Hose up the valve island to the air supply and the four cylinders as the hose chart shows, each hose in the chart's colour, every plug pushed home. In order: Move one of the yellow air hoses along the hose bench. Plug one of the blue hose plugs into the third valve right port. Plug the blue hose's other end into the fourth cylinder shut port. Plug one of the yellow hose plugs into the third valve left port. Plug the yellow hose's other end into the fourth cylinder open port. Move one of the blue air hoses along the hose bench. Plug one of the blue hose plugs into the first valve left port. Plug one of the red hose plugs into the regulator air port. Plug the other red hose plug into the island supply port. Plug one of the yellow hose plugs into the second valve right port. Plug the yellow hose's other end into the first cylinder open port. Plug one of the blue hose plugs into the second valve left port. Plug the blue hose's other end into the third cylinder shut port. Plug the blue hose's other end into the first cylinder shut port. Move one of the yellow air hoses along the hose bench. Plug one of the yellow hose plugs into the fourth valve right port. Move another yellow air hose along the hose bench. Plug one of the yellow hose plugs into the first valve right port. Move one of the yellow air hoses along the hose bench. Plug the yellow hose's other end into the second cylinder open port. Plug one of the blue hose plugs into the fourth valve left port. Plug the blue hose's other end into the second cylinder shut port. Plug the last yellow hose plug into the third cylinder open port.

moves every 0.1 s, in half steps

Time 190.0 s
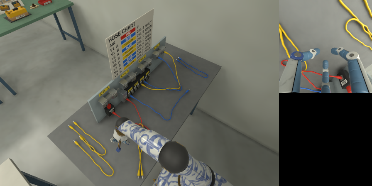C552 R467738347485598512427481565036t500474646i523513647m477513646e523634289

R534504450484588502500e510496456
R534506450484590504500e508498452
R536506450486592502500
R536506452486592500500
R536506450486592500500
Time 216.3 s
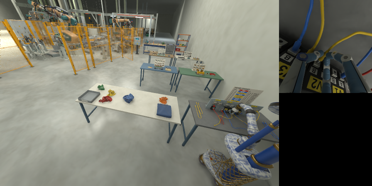C536 R955812547503599512400502508006t500486646i505507643m494508643e909729475

R502494505t500523486i482486484m518485484
R501492507503500499500t500524485i481485483m519484483
R501492507
R501492507503500499500
R500496504
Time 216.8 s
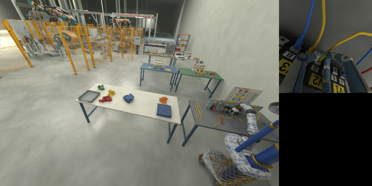C536 R955811548503599513400502508005t500486645i505507643m494508643e909728475

hold
hold
R501496503507498499500
R502496501515498496500
R500496500520498494500
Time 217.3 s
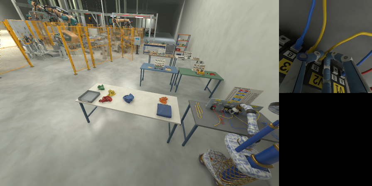C536 R955811549504598519400503508005t500487645i505507643m495508643e909726473

R500496504520498494500
R502496510515500496500
R504496515
R503496517504498500500
R502496519
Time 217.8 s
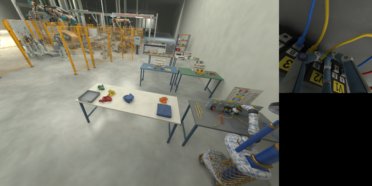C536 R956811550506596528400504507006t500487645i506508643m495509643e908722470

R502498514503500499500
R499498511
R498498504
R496498498
R497498496
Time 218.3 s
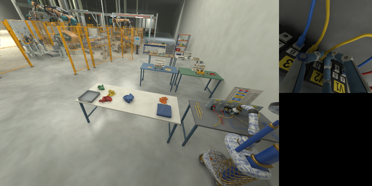C536 R956811550507595529400505508006t500487645i506508643m495509643e908721470

R498498499
Rt500522487
hold
Rm519485483
Rt500515492i487489490m512489490
R498498499500500500500t500502498i501497499m499497499
R498496499t500492501i512503503m488503503
R499494497t500491501i513504503m487504503
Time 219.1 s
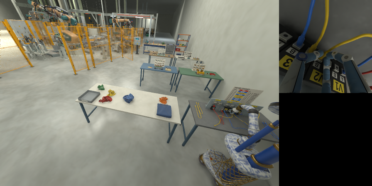C536 R955810550507595529400505508010t500484645i508508643m491508644e908721469

R498488490t500492502i513504504m490503503
R495482482t500497501i508502503
R483478470498494499500i503500501
R468478461497486496500t500501500i500500499m499500500
R447482449494476493500i499500499e462454463
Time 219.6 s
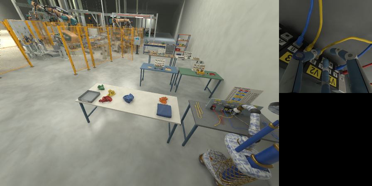C536 R951806544507595529400506503028t500477647i520511647m482511647e905714464

R428486442491468491500
R408496442489458490500
R395502440487448490500
R388506441485444489500
R384508441485442489500
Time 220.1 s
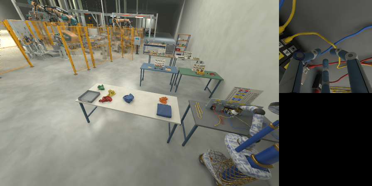C536 R926805528506597523409514461028t500478647i519511646m481511646e894702450

R384508441486442491500
R384508441486442491500
R386508442485442493500
R386508442487442494500
R386506442486442496500
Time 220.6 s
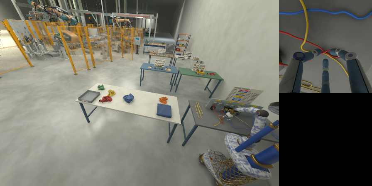C536 R894808512504599514445514418028t500478647i519511646m481511646e886696439

R386506442486442496500
R386508442488442497500
R384508441489440499500
R388510443488442501500e473500492
R395512446488446501500
